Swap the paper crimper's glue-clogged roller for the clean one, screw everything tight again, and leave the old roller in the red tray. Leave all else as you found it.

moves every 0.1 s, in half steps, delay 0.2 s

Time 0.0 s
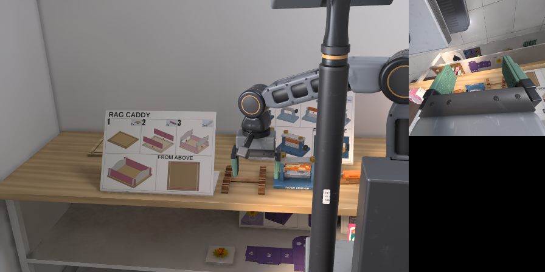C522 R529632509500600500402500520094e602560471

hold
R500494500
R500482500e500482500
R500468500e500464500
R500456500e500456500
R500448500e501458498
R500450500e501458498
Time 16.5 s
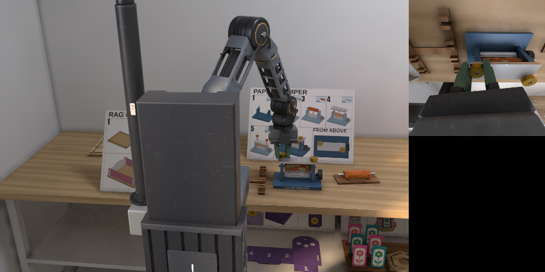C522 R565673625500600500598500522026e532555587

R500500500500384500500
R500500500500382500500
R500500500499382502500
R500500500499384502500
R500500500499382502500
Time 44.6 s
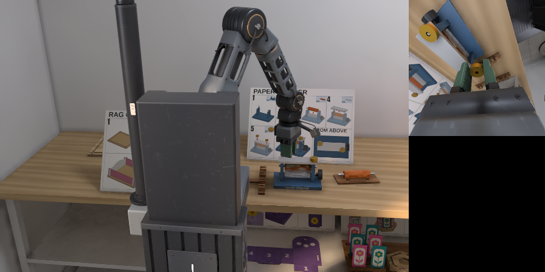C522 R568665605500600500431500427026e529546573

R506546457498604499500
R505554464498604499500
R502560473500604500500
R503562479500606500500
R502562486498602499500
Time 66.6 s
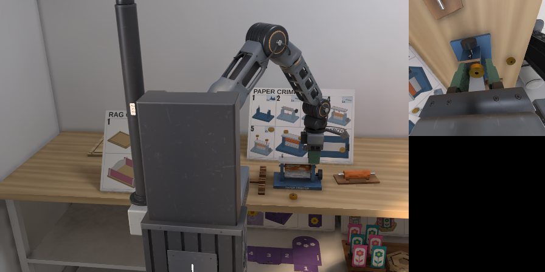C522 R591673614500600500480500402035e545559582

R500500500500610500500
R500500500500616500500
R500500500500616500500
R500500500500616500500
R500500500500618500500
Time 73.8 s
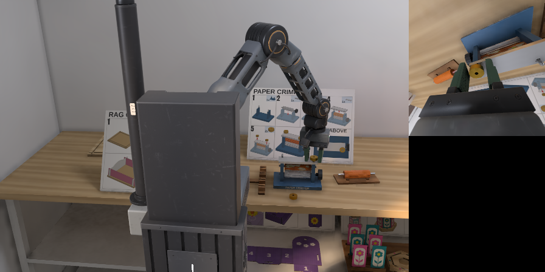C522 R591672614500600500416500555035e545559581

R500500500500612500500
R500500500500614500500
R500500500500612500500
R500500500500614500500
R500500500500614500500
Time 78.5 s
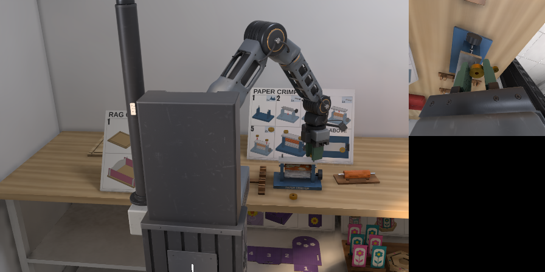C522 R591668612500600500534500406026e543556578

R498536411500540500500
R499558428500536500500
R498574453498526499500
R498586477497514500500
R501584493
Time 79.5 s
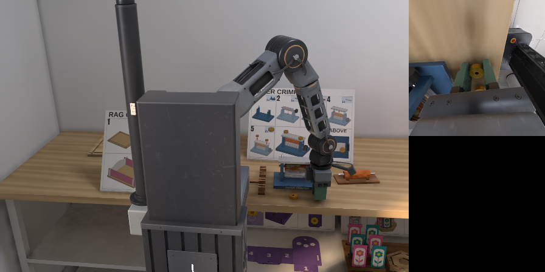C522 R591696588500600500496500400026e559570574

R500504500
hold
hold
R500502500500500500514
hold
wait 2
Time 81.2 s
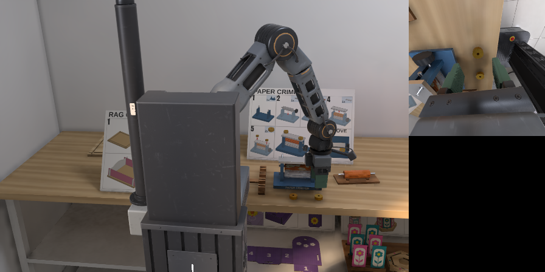C522 R590676590501600500494500400058e546556571

R471444573500508500500
R466464584500508503500
R466482587502508501500
R470500580500508500500
R476514561
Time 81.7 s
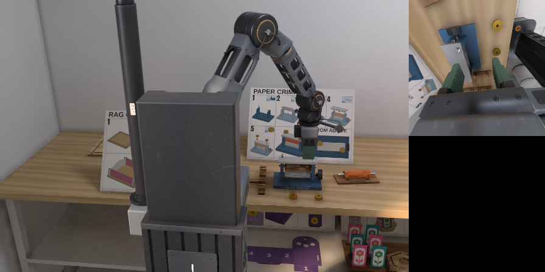C522 R582662611500600500487500401058e535550576

R487522533502502501500
R495520514
R499514504
R499510502
hold
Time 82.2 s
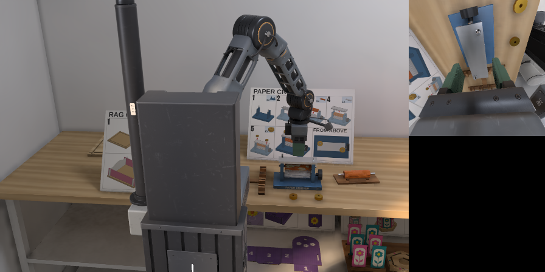C522 R578667620500600500484500401058e536554582

R500502500
hold
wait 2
R501510498
R503522500
R502530501
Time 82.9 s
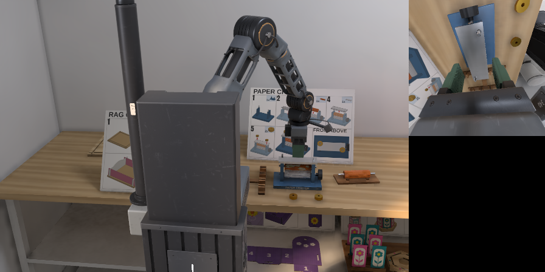C522 R578668620500600500484500401058e537554583

R500528500
R500522500
R500512500498500499460
R500506500498500499460
R500504500500500500460
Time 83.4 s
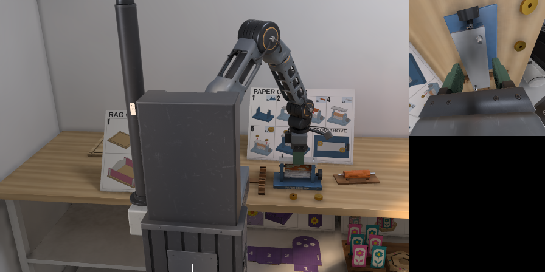C522 R579675620500600500484500401058e540558585

hold
R500500500500500500460
R500498500500500500490
R500498500500500500490
R500500500500500500490
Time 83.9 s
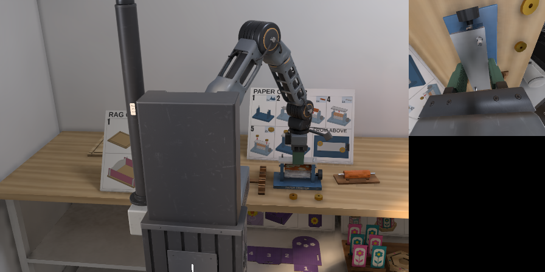C522 R579675620500600500484500401043e540558585

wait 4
R500484500
R501466498
R508454494
R520450486
R549456466
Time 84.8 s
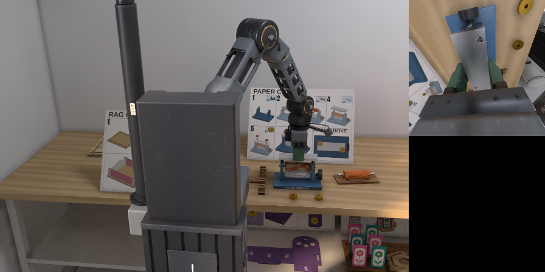C522 R579669619500600500484500401043e537555583

R569468449
R581482441
R584496438
R582512439
R581526441
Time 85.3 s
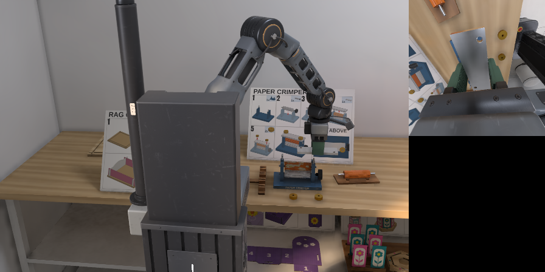C522 R598662606500600500484500401043e543555575

R574542445
R568558450
R554576460
R542590470
R527590481
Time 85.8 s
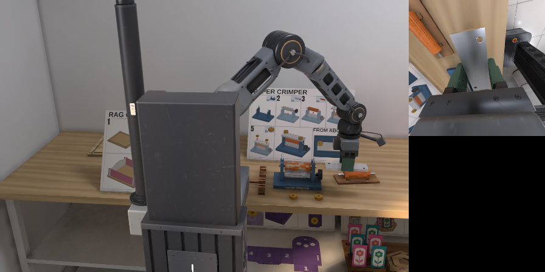C522 R617675592499600500484500401043e559568571

R514586491501500498500
R504564495
R500540500
R499524502
R499514502
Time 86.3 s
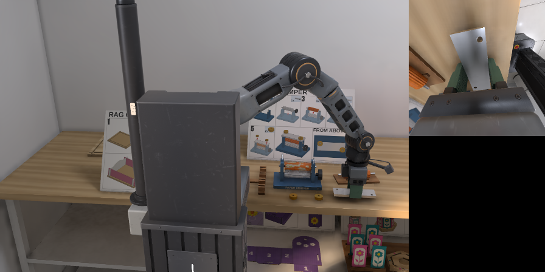C522 R621695589500600500484500401043e568582571

R500506500
R500504500
hold
hold
hold
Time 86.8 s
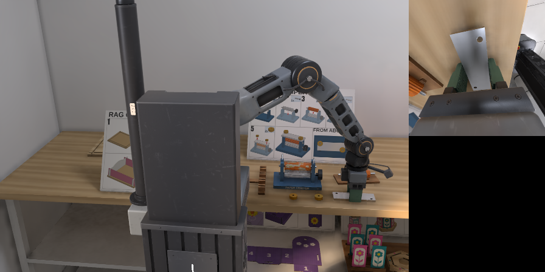C522 R622697589500600500484500401043e568583572

R500500500500500500515
hold
hold
hold
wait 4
R499490502500500500490
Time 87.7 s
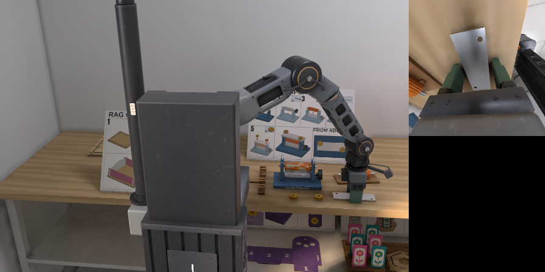C522 R622697589500600500484500401058e568583572

R499474502
R495448503
R486422509
R472410520
R457414531
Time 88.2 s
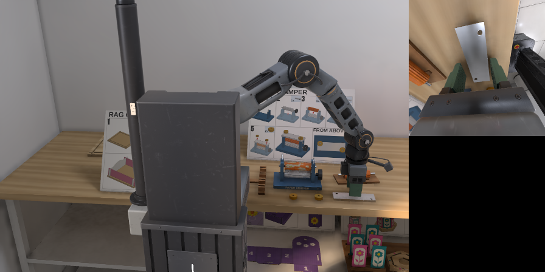C522 R620686590501600500484500401048e564575571

R445424542
R437436548
R428446552
R423456558
R420468561
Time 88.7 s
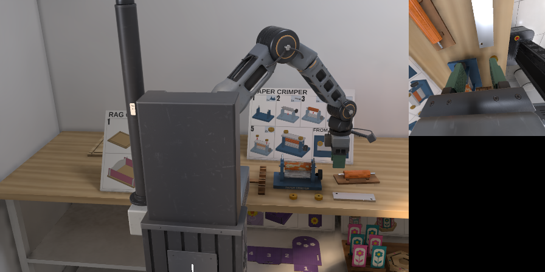C522 R604666601501600500484500401048e548558574

R420480561
R423494558
R426510555
R446524540
R473528522
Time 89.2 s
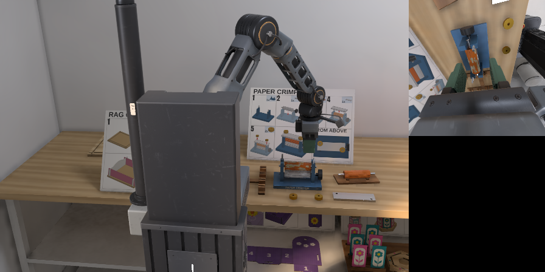C522 R582662617501600500484500401048e536552579

R489526506
R496518502
R499510502
R502506501
hold
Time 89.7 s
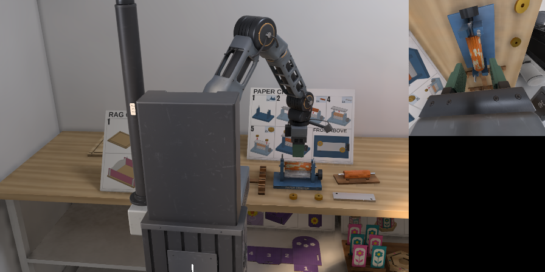C522 R578668620500600500484500401048e536554583

hold
hold
R500512500
R500526500
R500536500
R501542498
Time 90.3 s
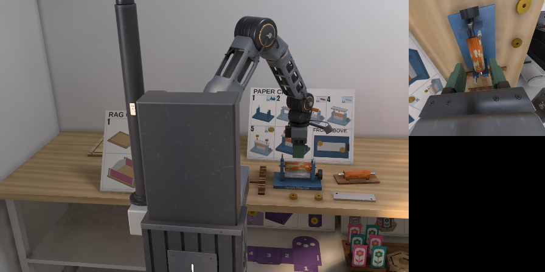C522 R578670620500600500484500401048e538556584

R501542498
R500536500
R500524500
R500514500500500500460
R500508500500500500460
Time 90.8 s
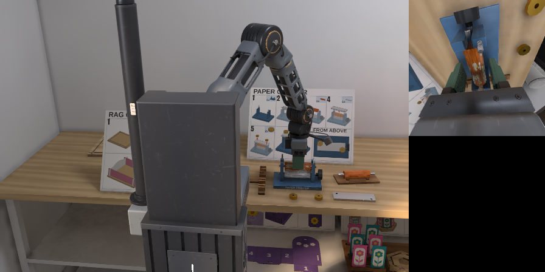C522 R579681620500600500484500401048e543561588

R500504500500500500460
R500500500500500500460
R500500500500500500463
hold
hold
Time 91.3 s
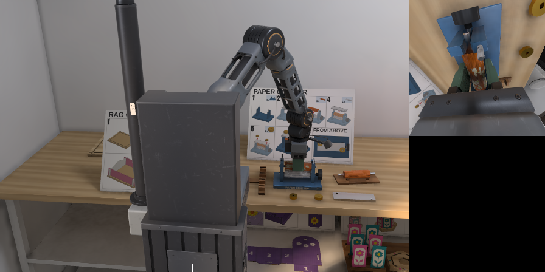C522 R579683620500600500484500401030e543562588

hold
hold
R500482500
R500464500
R500450500
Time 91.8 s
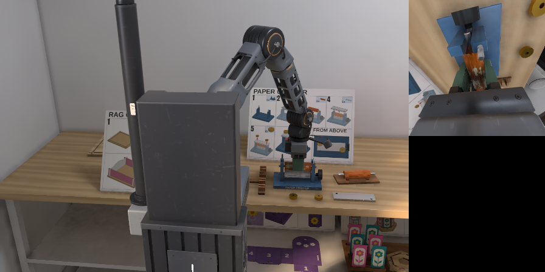C522 R579681620500600500484500401029e543561588

R499444502
R495444503
R488448508
R464460529
R435474553
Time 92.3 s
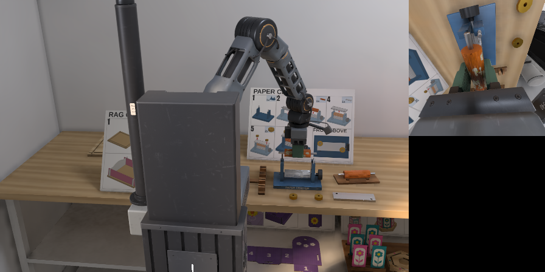C522 R577667620500600500484500401029e535553582

R418486564
R414492565500500500500
R414498565
R413500570
R411502571
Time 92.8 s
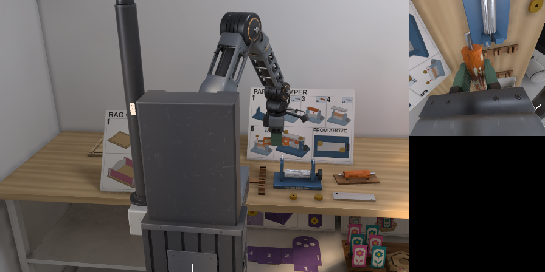C522 R556663637500600500484500401029e524551588

R411506568
R414508568
R414508568
R414510568
R411510568
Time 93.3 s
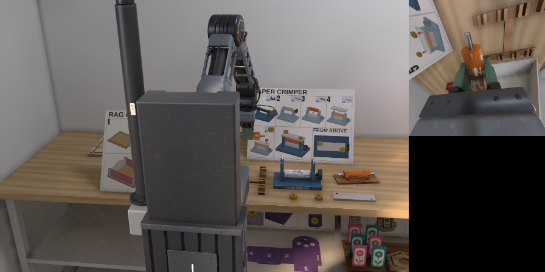C522 R531664655500600500484500401029e514554598

R414512568500502500500
R414514568
R414516568
R414516568
R414518568
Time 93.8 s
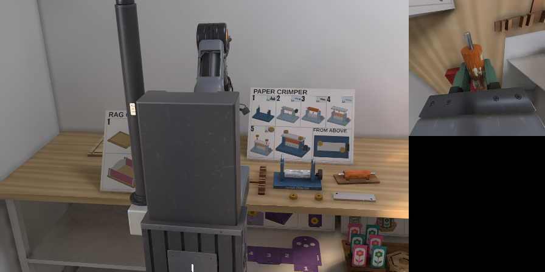C522 R506668674501600499483499401029e503563609

R414520568
R417522568
R418524566
R419530565
R426534560
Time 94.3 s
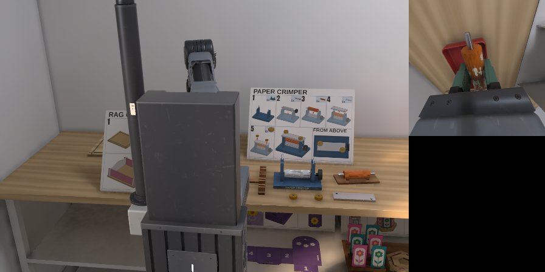C522 R482673692501600499483499401029e492579620

R450534542
R472530523
R489522509
R497514503
R502508501
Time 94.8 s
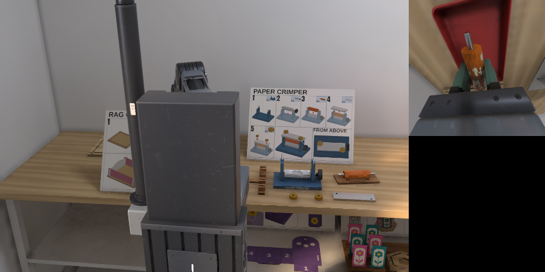C522 R469681701500600499483499401029e485596626

hold
R500502500
hold
hold
hold
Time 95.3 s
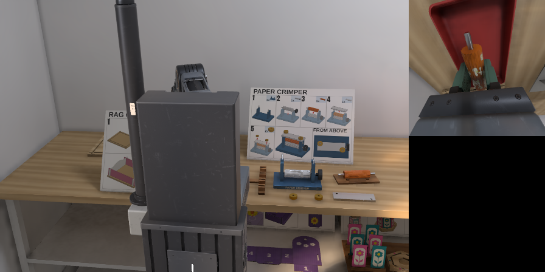C522 R469683701500600500483500401029e485597626

R502514494
R501530490500502500500
R499544492
R500548494
R500538497
R501520498
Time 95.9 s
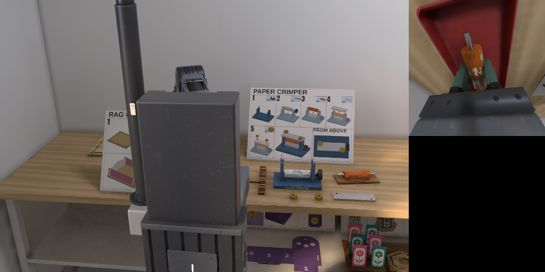C522 R469690699500600499482499402029e485601627

R500508500
R500504500
hold
hold
R500502500501500498517
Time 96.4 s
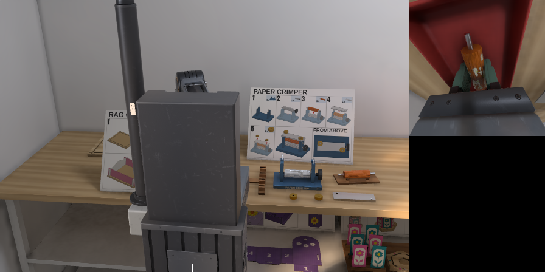C522 R469695699500600500482500402029e485603627

hold
hold
hold
hold
R501500498
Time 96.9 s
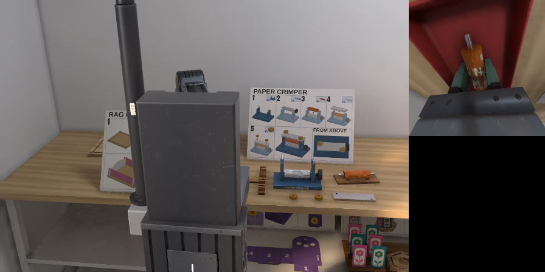C522 R469695699500600501482500402041e485603627

R501490498
R502472501
R504458498
R514452493
R533448484
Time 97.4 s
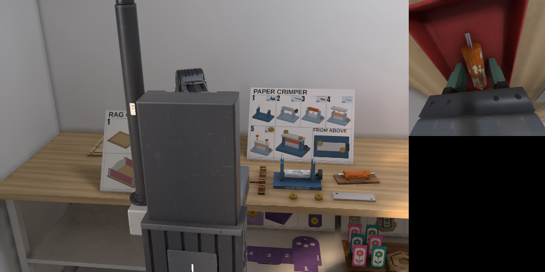C522 R470691699500600501482501402046e485599626

R560450470
R581456459497498500500
R589462456
R590466454500496500500
R590470454
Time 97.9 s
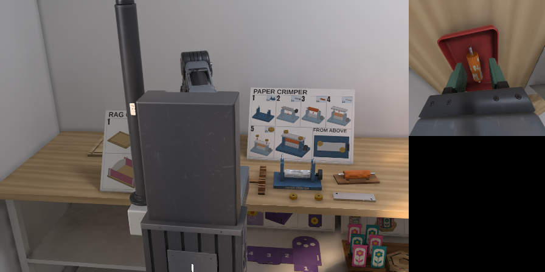C522 R485678692500600500483500401046e494580621

R593472454498498499500
R593474454498498499500
R590476454500496500500
R592476456500496500500
R595478455
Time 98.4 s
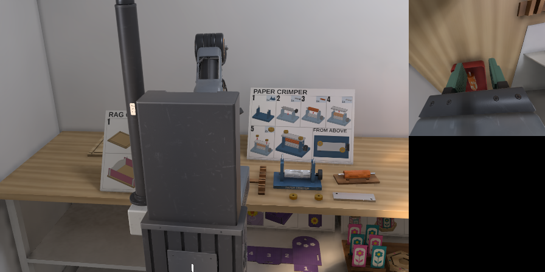C522 R510670680500600500486500401046e507567612

R593480454498498499500
R593480454498496499500
R593482454
R593484454500498500500
R593484454500496500500
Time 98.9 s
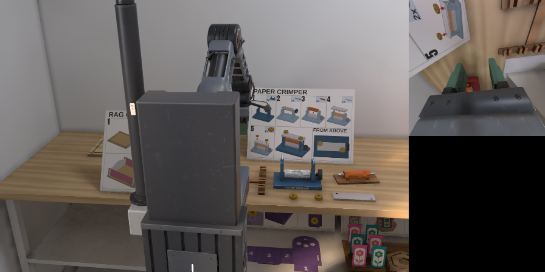C522 R537664668500600500489500401046e518560603

R595486453
R595488453498498499500
R595490455498496499500
R593492454
R595494453500498500500
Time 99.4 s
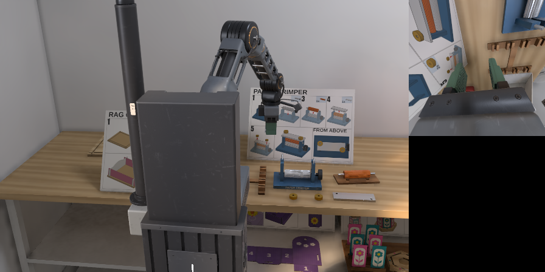C522 R564660655500600500492500400046e530559596

R596496454500498500500
R595498455498496499500
R595500455
R593504454500498500500
R593508454500496500500
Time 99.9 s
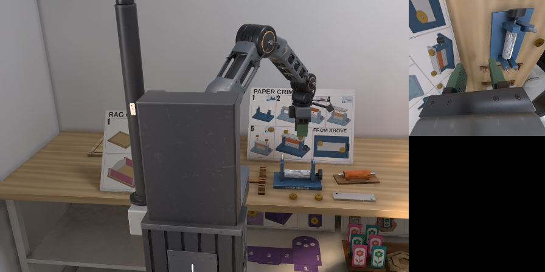C522 R590659642500600500495500400046e542563591

R596514454
R593520454501498498500
R591530457501498498500
R587542459498496499500
R574556464
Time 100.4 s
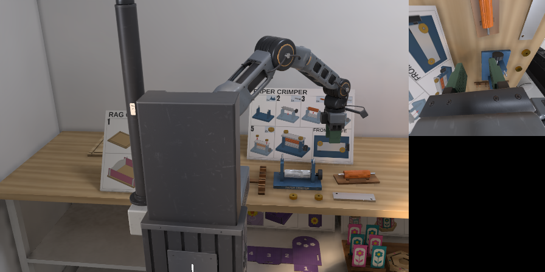C522 R617663630500600500498500400046e556575587

R556568472
R536566483501500498500
R517552493
R506532500
R502518501
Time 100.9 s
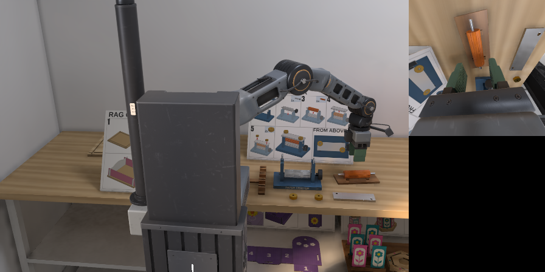C522 R633679622500600500499500400046e566592586

R499510502
R499506502
hold
hold
hold
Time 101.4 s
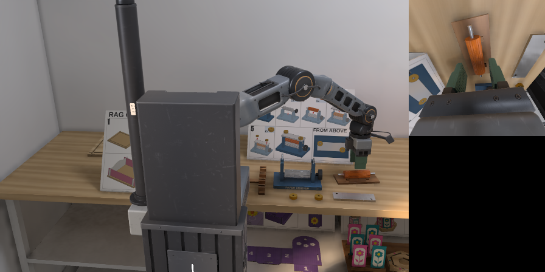C522 R633683622500600500499500400046e567594586

R497514500
R497530500
R499542502500498500500
R500542500
R500532500
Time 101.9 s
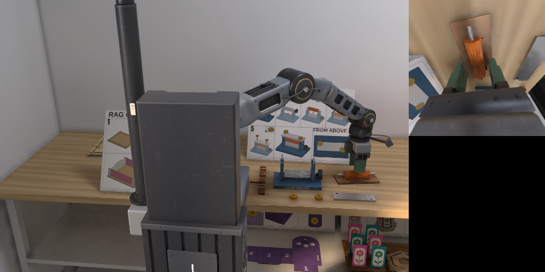C522 R633688622500600500500500400046e567598586

R500518500500500500460
R500512500500500500460
R500506500500500500460
hold
R500500500500500500463
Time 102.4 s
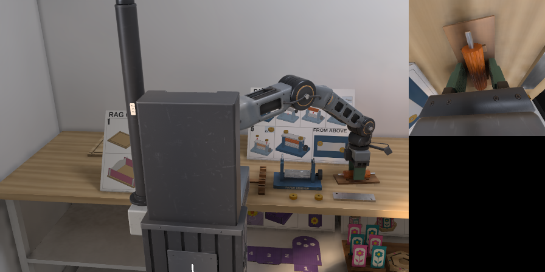C522 R633694622500600500500500400037e568602587

hold
hold
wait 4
R500484500
R497462500
R490434499500502500500
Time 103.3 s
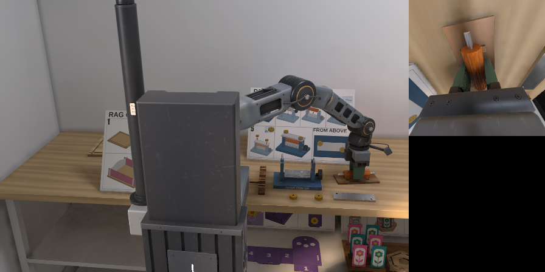C522 R633693622500600500500500400029e568601587

R477416499500506500500
R456410499500506500500
R438414499500506500500
R422426498499508502500
R412438497499508502500
